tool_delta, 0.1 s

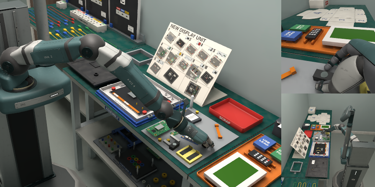R 308 876 1046, 56 74 38, 56 0 -83, 17, tips 15 24 125, 16 69 126, 7 43 66. Base. Camera 900, 2 53 85, 100 -4 0

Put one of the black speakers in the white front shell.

R513497486500500500520t500487500i500514500m500500506 B500500500
